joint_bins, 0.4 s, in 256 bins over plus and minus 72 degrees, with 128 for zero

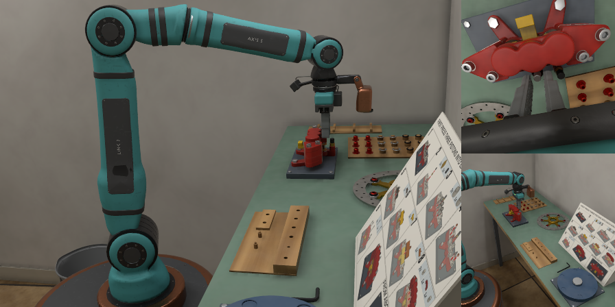R joints -14 -1 107 1 73 22, 621 146 99, 0 1 -100, 13 99 1, 17. Camera 550 -1178 505, -15 94 -32, 99 12 -9

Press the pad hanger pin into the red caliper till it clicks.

128 128 126 128 131 128 40
